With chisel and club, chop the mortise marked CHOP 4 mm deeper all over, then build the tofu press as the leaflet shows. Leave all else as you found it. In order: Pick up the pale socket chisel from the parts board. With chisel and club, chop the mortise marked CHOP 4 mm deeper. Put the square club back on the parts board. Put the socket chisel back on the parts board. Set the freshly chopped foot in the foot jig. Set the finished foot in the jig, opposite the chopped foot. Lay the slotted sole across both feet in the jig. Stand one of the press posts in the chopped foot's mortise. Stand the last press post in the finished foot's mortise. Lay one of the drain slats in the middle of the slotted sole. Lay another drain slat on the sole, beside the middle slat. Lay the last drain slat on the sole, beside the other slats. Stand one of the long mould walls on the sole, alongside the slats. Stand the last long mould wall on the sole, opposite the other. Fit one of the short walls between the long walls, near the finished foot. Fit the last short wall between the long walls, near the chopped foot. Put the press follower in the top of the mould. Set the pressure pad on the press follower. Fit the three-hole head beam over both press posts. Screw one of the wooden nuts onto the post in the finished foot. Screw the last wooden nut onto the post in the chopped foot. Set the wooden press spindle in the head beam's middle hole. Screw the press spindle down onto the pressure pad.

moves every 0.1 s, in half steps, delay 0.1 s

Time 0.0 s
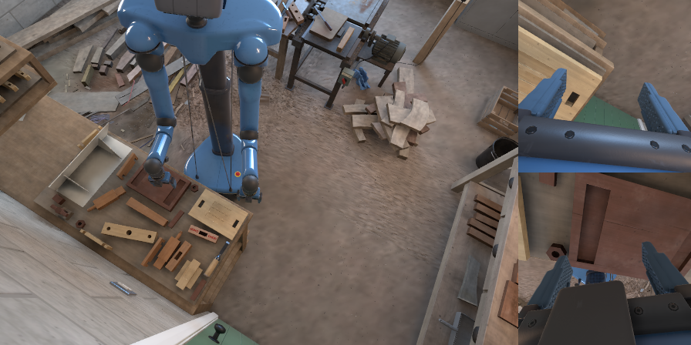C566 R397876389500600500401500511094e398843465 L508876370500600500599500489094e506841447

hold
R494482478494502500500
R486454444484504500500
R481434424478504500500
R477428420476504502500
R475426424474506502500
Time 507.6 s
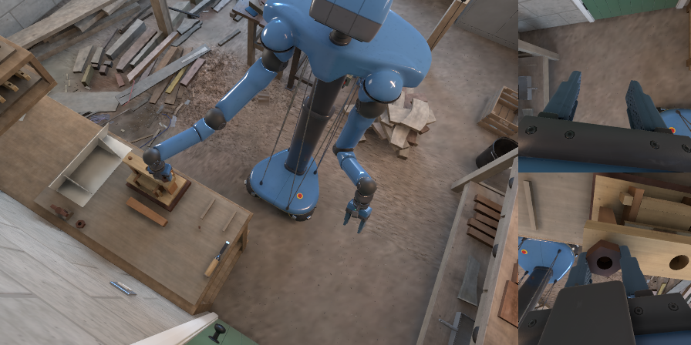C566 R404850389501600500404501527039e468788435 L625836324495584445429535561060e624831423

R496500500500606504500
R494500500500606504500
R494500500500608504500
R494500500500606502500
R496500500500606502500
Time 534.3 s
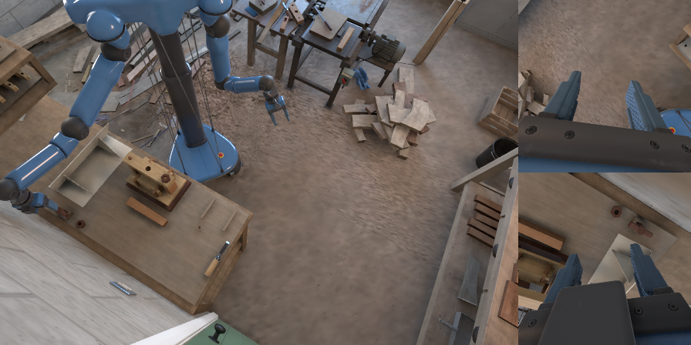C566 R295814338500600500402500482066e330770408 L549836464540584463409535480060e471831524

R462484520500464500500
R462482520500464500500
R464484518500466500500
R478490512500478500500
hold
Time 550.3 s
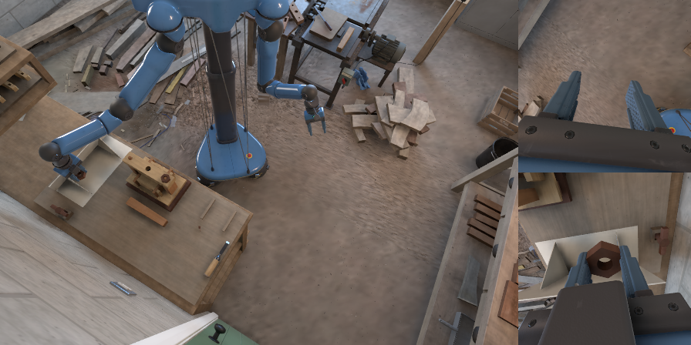C566 R316829384500600500451500413039e370782442 L599836447533584456407535497060e532831521

B514565472
B513562474
B512558475
B511553477
B510547480
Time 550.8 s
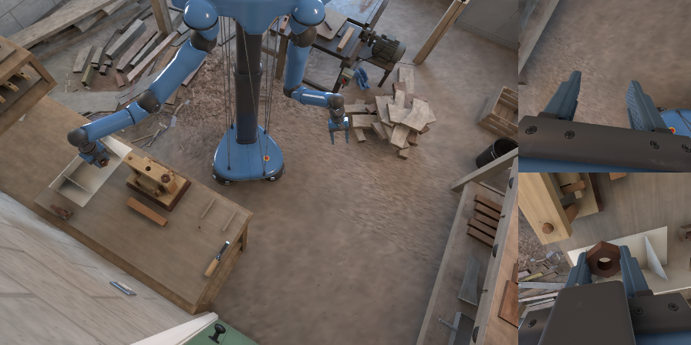C566 R340829401500600500441500419039e402782453 L628836432528584453407535508060e572831512

B508541483
B506534486
B505526489
B503518492
B502509496
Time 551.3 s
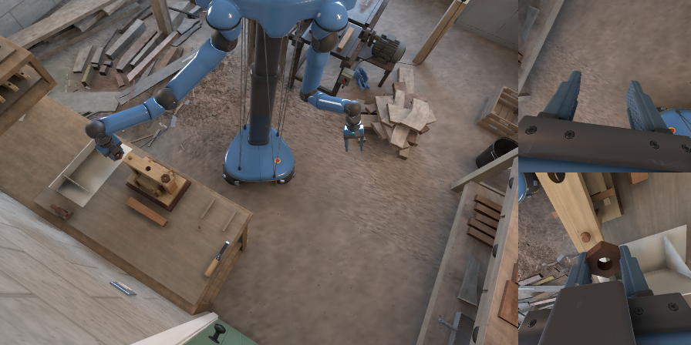C566 R352829409500600500437500423039e415782457 L642836424525584451407535513060e588831507

hold
hold
hold
hold
hold
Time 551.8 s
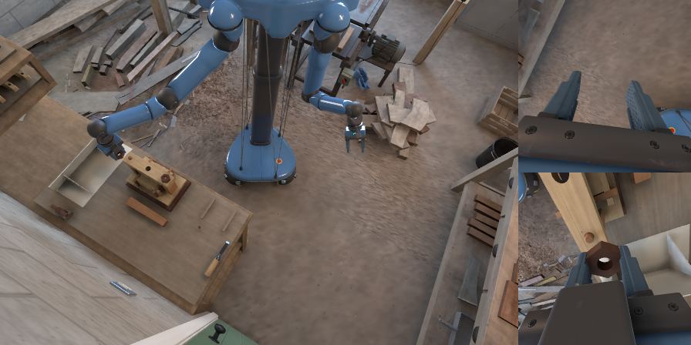C566 R352829409500600500436500423039e416782456 L642836423525584451408536514060e589831507

hold
R504508504500486500500
R504520510500472500500
R502526512500468502500
R504526512500466502500
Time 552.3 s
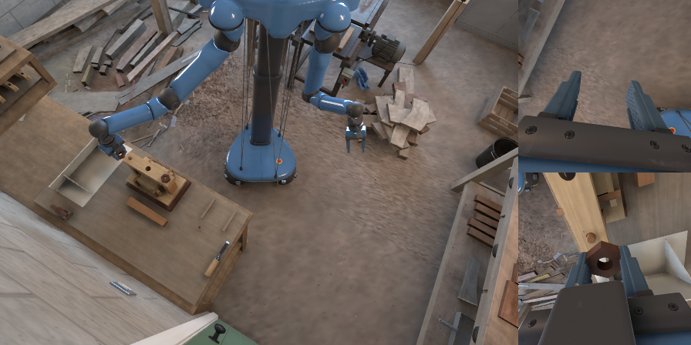C566 R353831410500600500445500417039e416784457 L643836423525584451407535513060e589831507

R506524510500466500500
R508524510500468500500
R510522512500468502500
R510524512502466502500
R508524512502466500500
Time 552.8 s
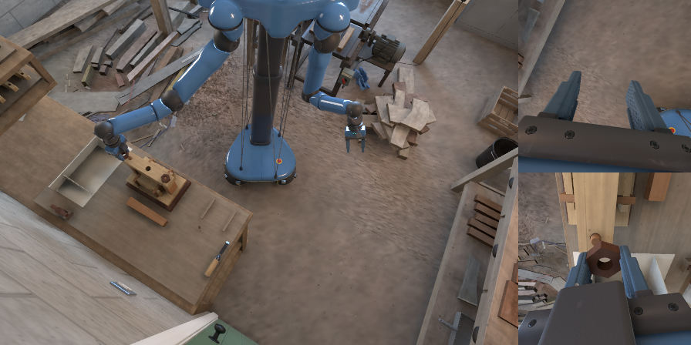C566 R355839413498600500477500403039e420791460 L642836423525584451407535513060e589831507

R506524510500470500500
R506530508500476502500
R506536506500482502500
R502522504500492500500
hold
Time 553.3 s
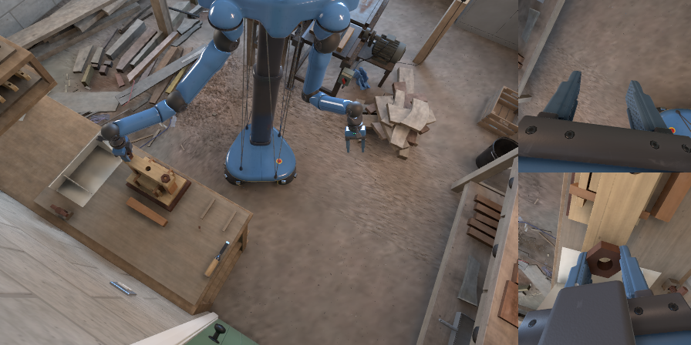C566 R357847415498600500500500400039e422795462 L642836423525584451407535513060e589831507

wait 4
R500500500
hold
hold
R498502502
R496504502
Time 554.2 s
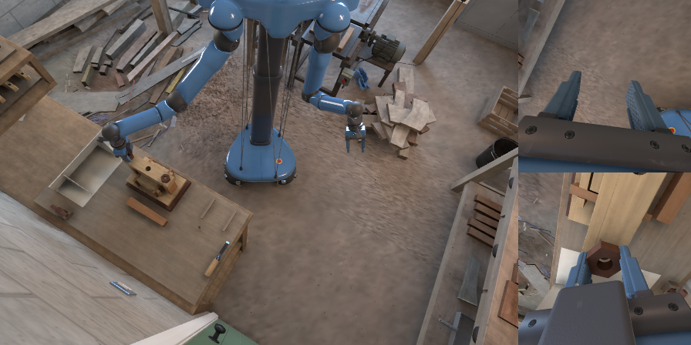C566 R356847415498600500500500400039e422795462 L642836423525584451407535513060e589831507

R496502502
hold
hold
hold
R500502500
R500504500500498498500
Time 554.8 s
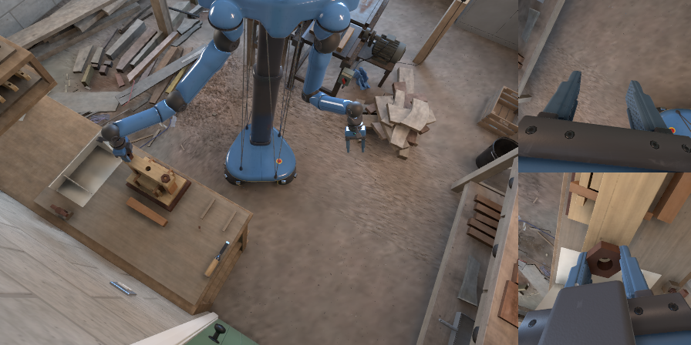C566 R356848416498600500500500400039e422795462 L642836423525584451407535513060e589831507

R500506500
R500508502500508500500
R500504502498544502500
R500504502498582502500
R498504500500600502500
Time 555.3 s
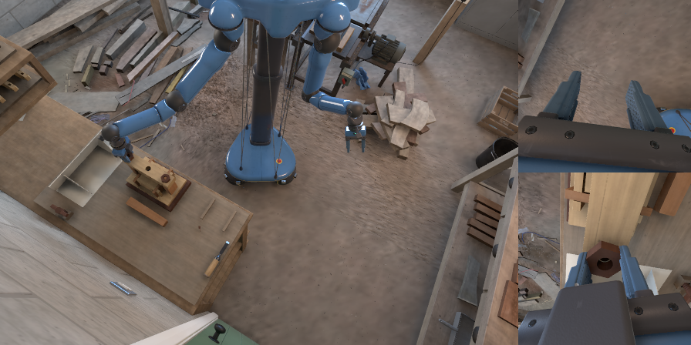C566 R356849416499600500478500402039e421794462 L642836423525584451407535513060e589831507

R498504498498602500500
R498504500498604502500
R498504500498604502500
R498504500498604502500
R496504500498604502500
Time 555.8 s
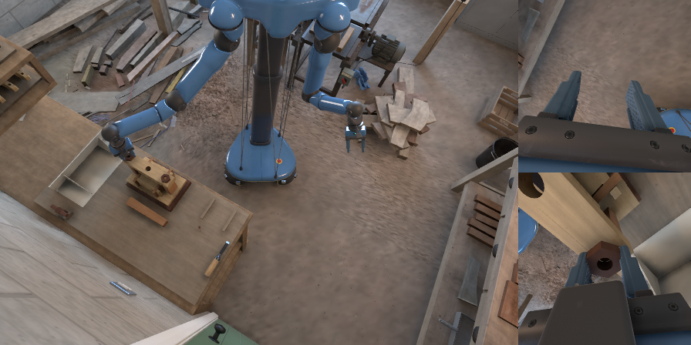C566 R356849416499600501407500462039e421794462 L642836423525584451407535513060e589831507

R496504500498604502500
R496504500498604504500
R496504500498604504500
R494502500498604504500
R494502500498604504500
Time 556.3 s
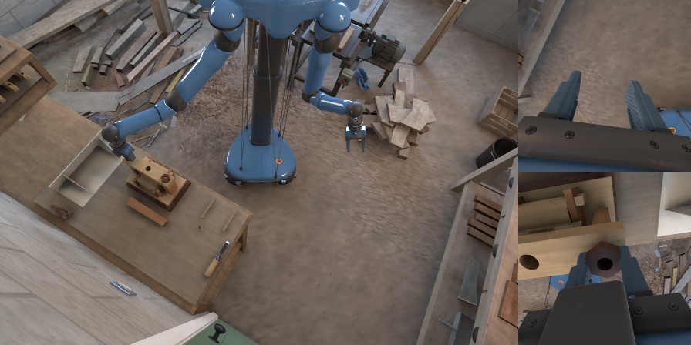C566 R356849416500600501422499563039e421794462 L642836423525584451407535513060e589831507

R494502500498604504500
R494502502498604504500
R494502502498604504500
R494502502498604502500
R494502502498604502500
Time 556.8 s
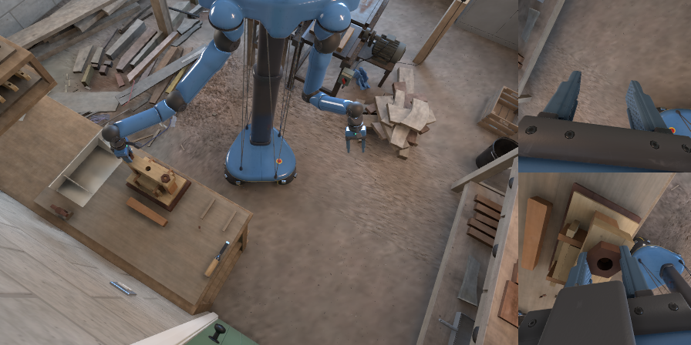C566 R356849416499600500499500600039e421794462 L643836423525584451407535513060e589831507

R496502504498604504500
R496502504498604504500
R496502504498604502500
R496502502498604502500
R496502502498604502500
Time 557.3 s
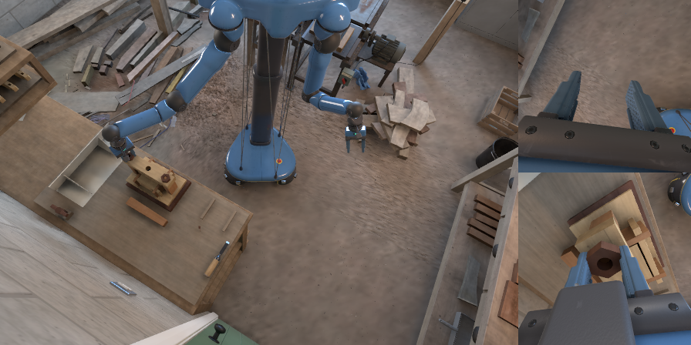C566 R356849416499600500582501557039e421795463 L642836423525584451407535513060e589831507

R496502502498604502500
R496502502500604502500
R496502502500604502500
R496502502500604504500
R498502502500596504500
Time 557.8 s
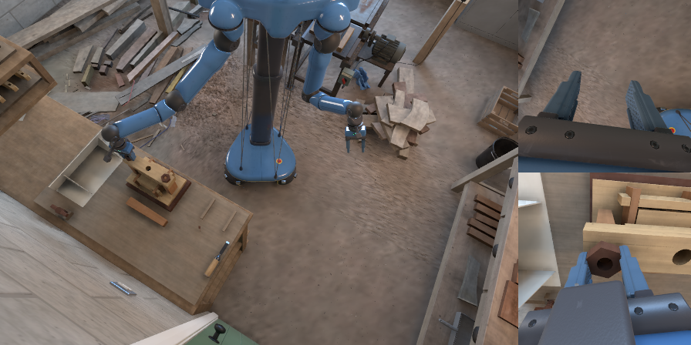C566 R356850416500600500589500455039e421794462 L642836423525584451407535514060e589831507

R498502502500560504500
hold
hold
hold
R498500502500500502515
R496500502500494502500
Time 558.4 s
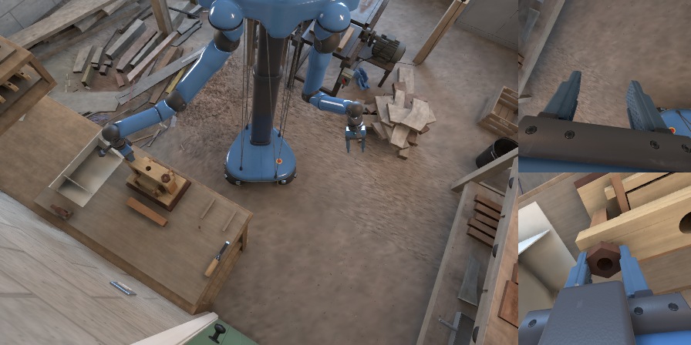C566 R356850416499600500575500433039e421795463 L642836423525584451407535513060e589831507

R496500502502456502500
R498500500502414502500
R500498498502396502500
R500498500502394500500
R502498500502394500500
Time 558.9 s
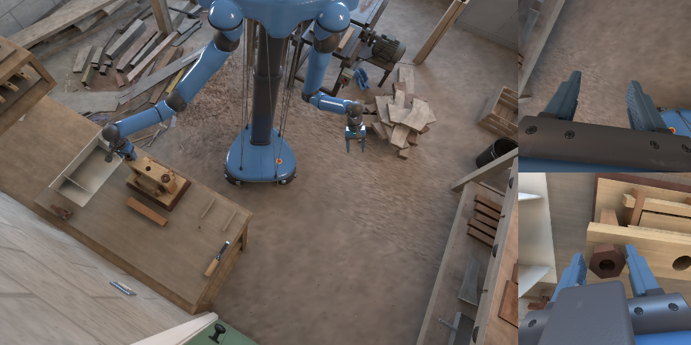C566 R356850416498600500600502490054e421795463 L642836423525584451407535513060e589831507

R500498500502394500500
R500500500502394500500
R500500500502394500500
R500500502502394500500
R500500502502394498500
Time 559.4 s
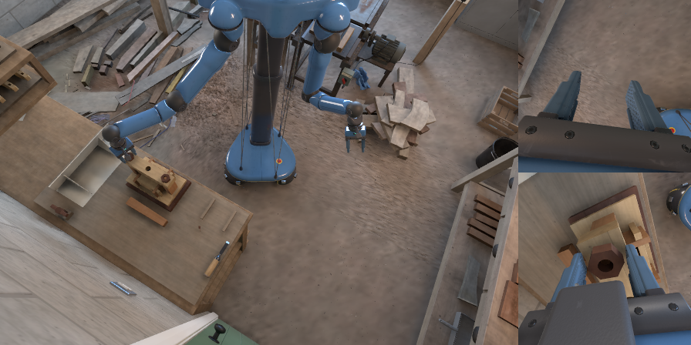C566 R356850416498600500561501579054e422795462 L642836423525584451407535513060e589831507

R500500500502394498500
R500498500502394500500
R500498500502394500500
R500500500502394500500
R500500500500394500500
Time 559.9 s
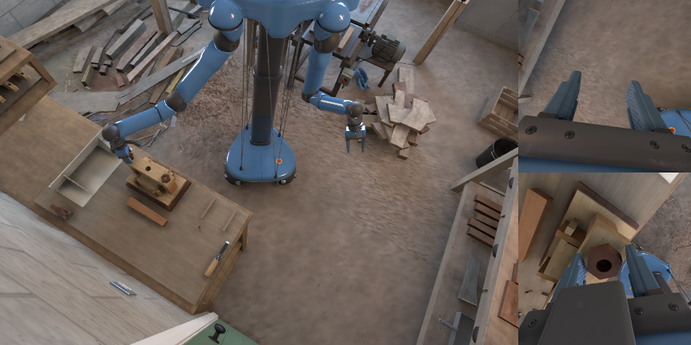C566 R356850416498600500457499590054e421795462 L642836423525584451407535513060e589831507

R500500500502394500500
R500500502502394500500
R502498500502394500500
R502500500502394500500
R500500500502394500500
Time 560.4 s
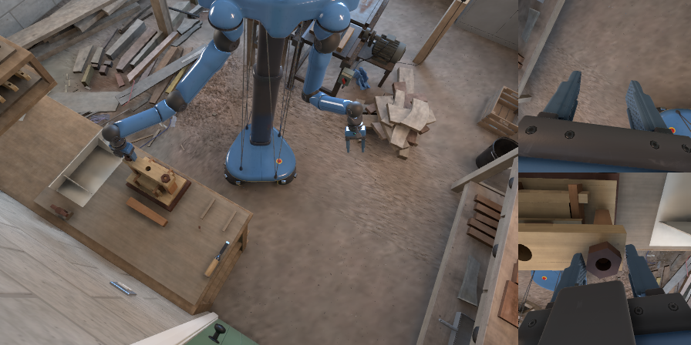C566 R356850416498600500401498511054e422795463 L642836423525584451407535513060e589831507

R500500500502396500500
R500498500502396500500
R500500500502394500500
R500500502502394500500
R500498502502394500500
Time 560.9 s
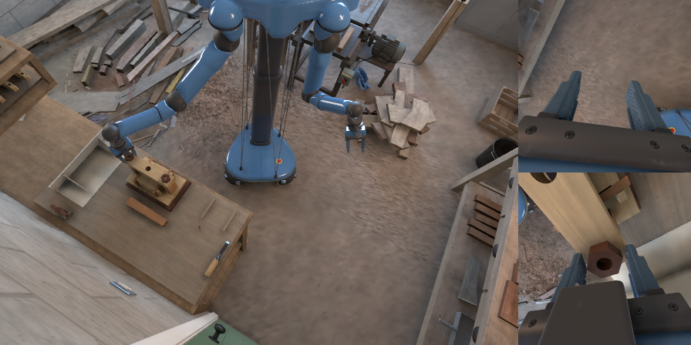C566 R356850416498600500430499429054e421795463 L642836423525584451407535513060e589831507

R500498500502402500500
R500500500500438500500
R500500500500478500500
hold
R500498500500500500460
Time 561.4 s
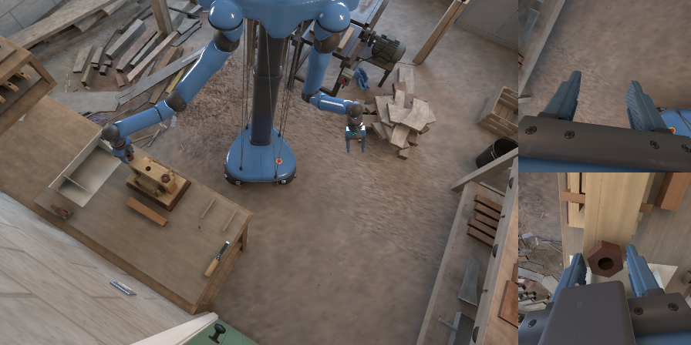C566 R356850416498600500480500402054e421795463 L642836423525584451407535513060e589831507

R500500500500500500460
R500500500500500500460
hold
R500498500500502500460
R500498500500502500461
R500498502500508500500
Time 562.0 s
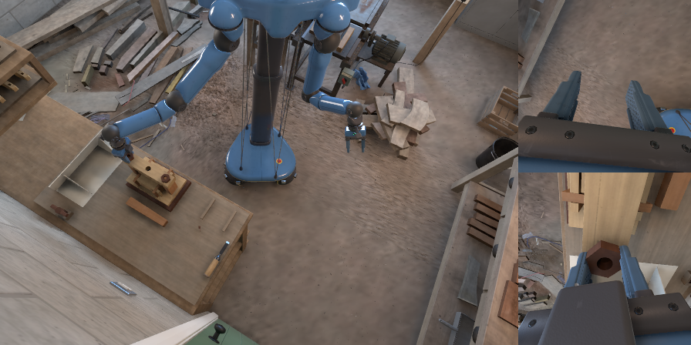C566 R356850416498600500479500402039e421795462 L642836423525584451407535513060e589831507

R502498502500544500500
R500500502498584500500
R500500500498602500500
R500500500498606502500
R500500498498606502500
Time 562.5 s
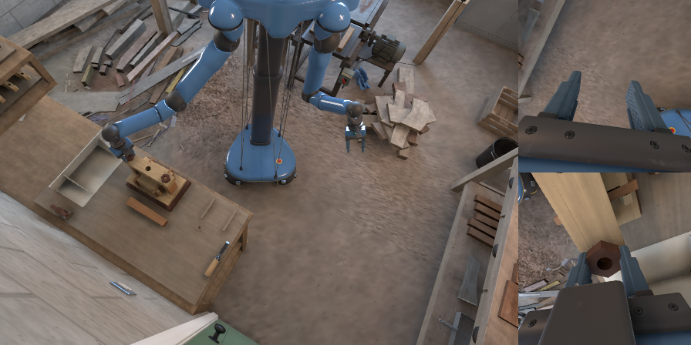C566 R356850416499600501419500441039e421794462 L642836423525584451407535513060e589831507

R498500498496606502500
R498500498496606502500
R498500500498606502500
R498500500498606504500
R496500500498606504500
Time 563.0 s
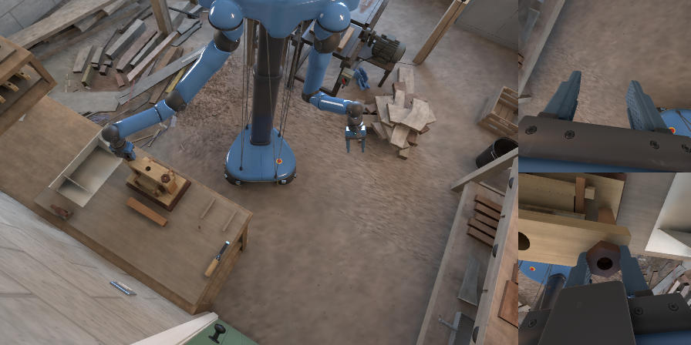C566 R356850416500600501404499527039e421794462 L642836423525584451407535513060e589831507

R496500500498606504500
R496500500498606504500
R496500500498608504500
R494500500498606502500
R494500502498606502500
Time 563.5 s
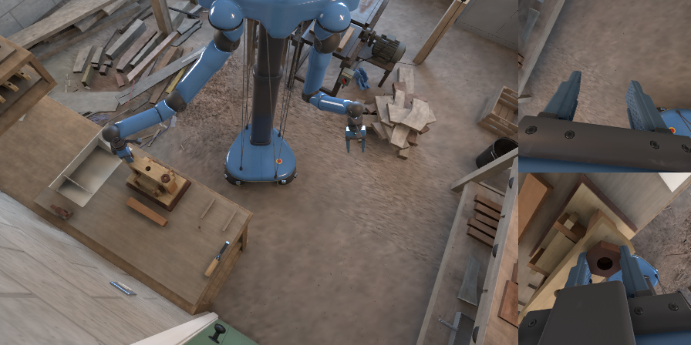C566 R356850416500600501481499598039e421794462 L642836423525584451407535513060e589831507

R494500502498608504500
R494500502498608504500
R494500502498606502500
R494500504498606502500
R496500504498606504500
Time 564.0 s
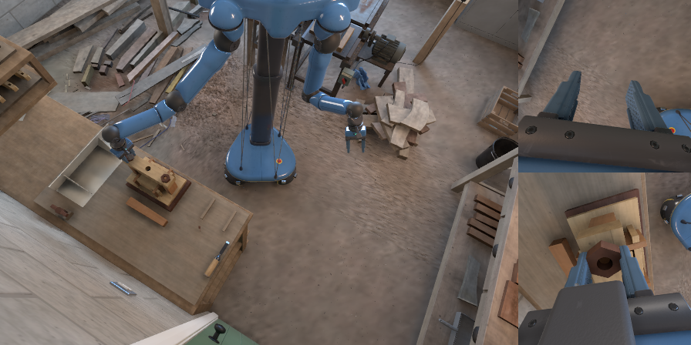C566 R356850415500600501573500569039e421794462 L642836423525584451407535513060e589831507

R496500504498606504500
R496500504498606502500
R496500504498608502500
R496500504498608504500
R496500504498606504500
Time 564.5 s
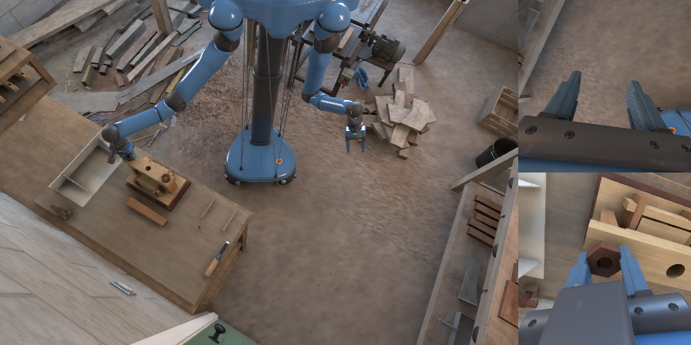C566 R356850416500600500597500475039e421794462 L642836423525584451407535514060e589831507

R496500504500598502500
R496500504500562502500
hold
R498500502
hold
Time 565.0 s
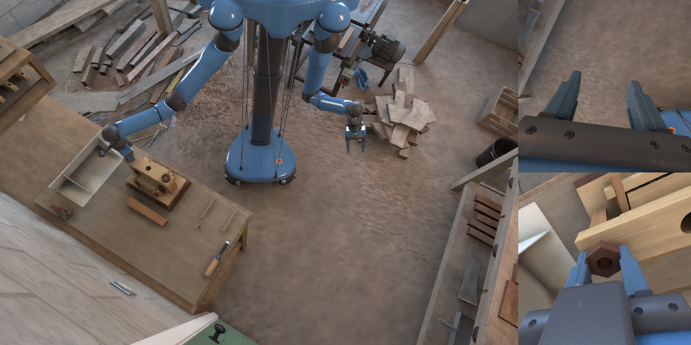C566 R356850416500600500575500433039e421794463 L642836423525584451407535513060e589831507

R498500502502500502515
hold
hold
hold
hold
R500498500500500502500
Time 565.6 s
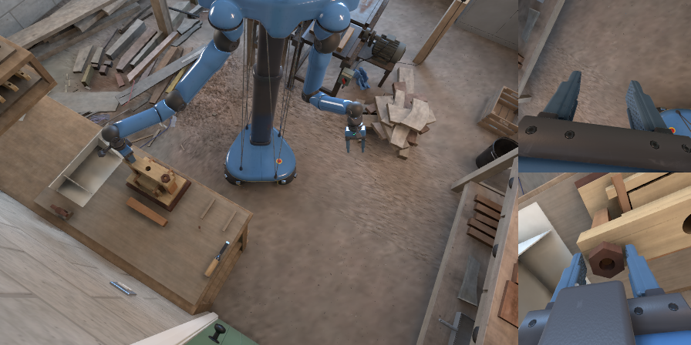C566 R356850416499600500574501433054e421794462 L642836423525584451407535514060e589831507

R500498500500492502500
R502500500500454500500
R502500500502416500500
R500500502502398500500
R500500502502394500500
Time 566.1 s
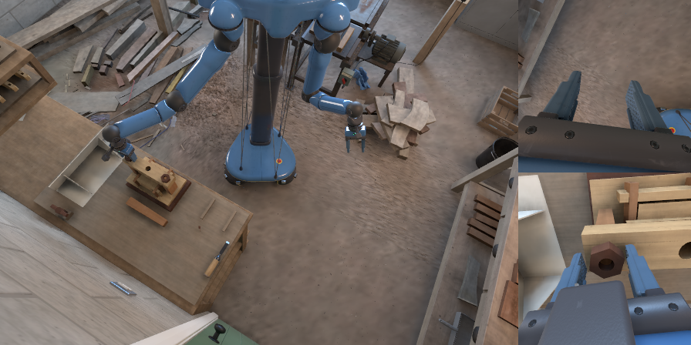C566 R356850416498600500596502471054e421795463 L642836423525584451407535513060e589831507

R500500500502394500500
R500500500502394500500
R500498500502394500500
R500498500502394498500
R500500500502394498500
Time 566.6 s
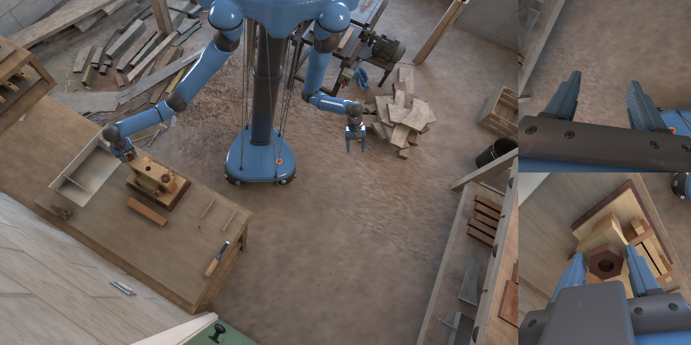C566 R356850416498600500576501565054e422795463 L642836423525584451407535513060e589831507

R500500502502394500500
R500500502502396500500
R500500500502396500500
R500498500502394500500
R502498500502394500500
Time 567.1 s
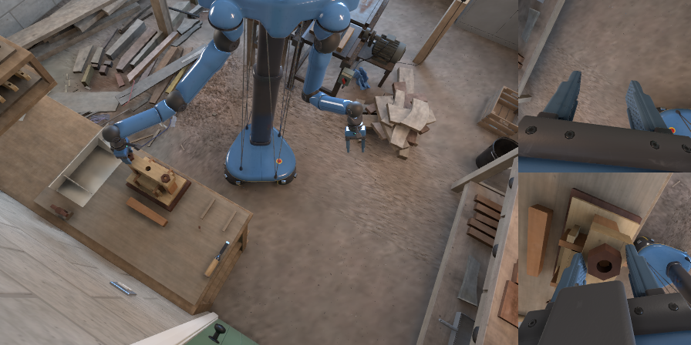C566 R356850416498600500486499599054e422795463 L642836423525584451407535513060e589831507

R500500500502394498500
R500500500502394498500
R500498500502394500500
R500500500502394500500
R500500500502394500500
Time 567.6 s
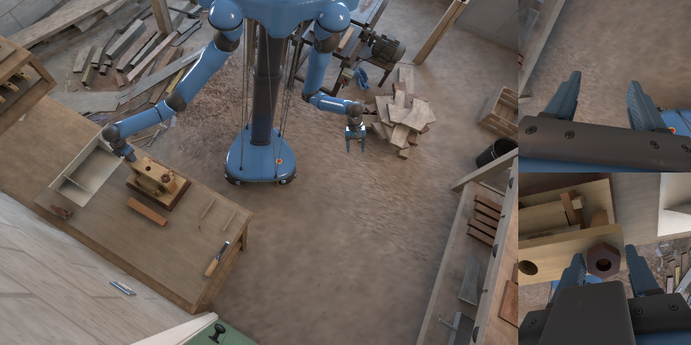C566 R356850416498600500409498541054e421795462 L642836423525584451407535513060e589831507

R500500502500394500500
R500500502502394500500
R500498500502394500500
R500498498502394500500
R500500500502394500500
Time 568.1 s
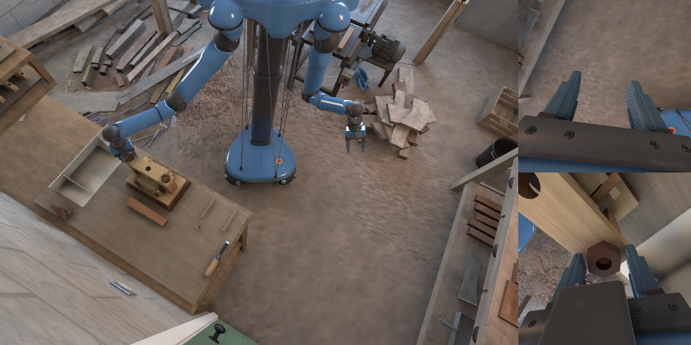C566 R356850416498600500423499437054e421795463 L642836423525584451407535513060e589831507

R502500500502394500500
R502500500502402500500
R500500502500438500500
hold
R500498500500498500500
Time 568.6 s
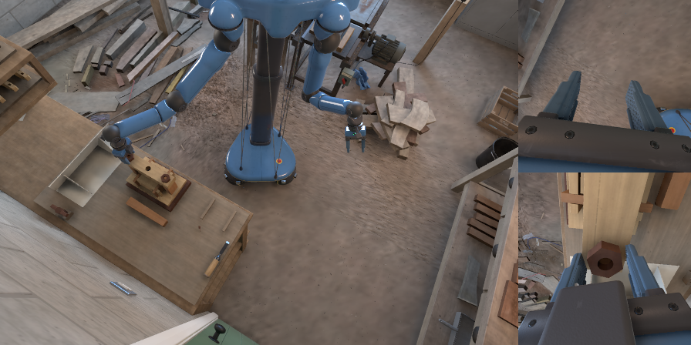C566 R356850416498600500480500402054e422795463 L642836423525584451407535513060e589831507

R500498500500500500460
R500500500500500500460
R500500500500500500460
R500498500500500500460
R500498500500500500490
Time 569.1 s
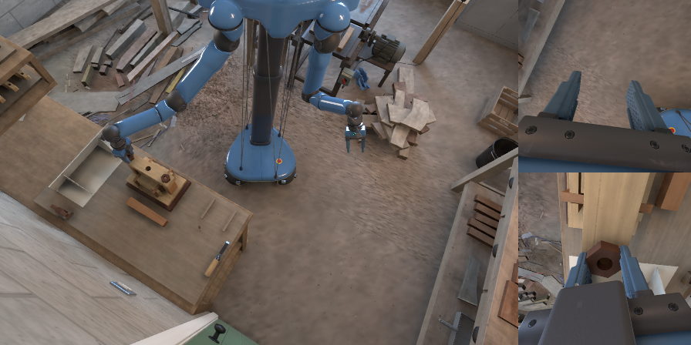C566 R356850416498600500480500402039e422795463 L642836423525584451407535513060e589831507

R500498500500500500490
R500498502500508500490
R500498502498546500500
R500500502498586500500
R500500500498602500500
R500500500498604500500
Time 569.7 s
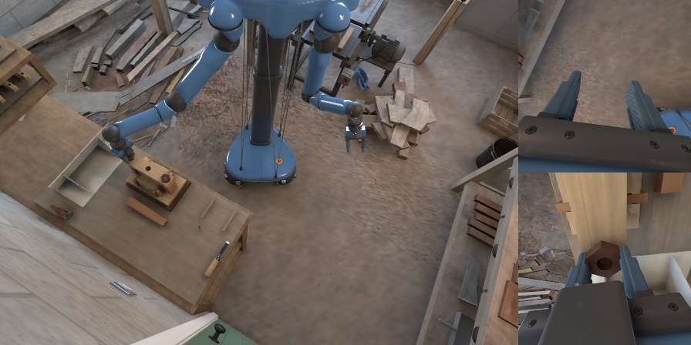C566 R356851416499600501440500420039e421794462 L642836423525584451407535513060e589831507

R500500498498606502500
R498500498496606502500
R498500498496606502500
R498498500496606502500
R498498500498606504500
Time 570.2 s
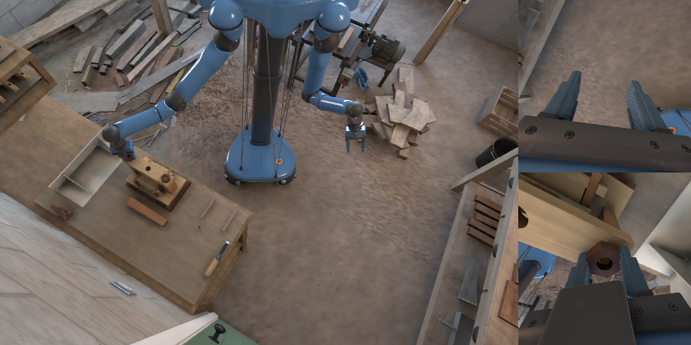C566 R356851416500600501400500507039e421794462 L642836423525584451407535513060e589831507

R496500498498608504500
R496500500498606504500
R496500500498606504500
R496500500498606504500
R496500500498606504500
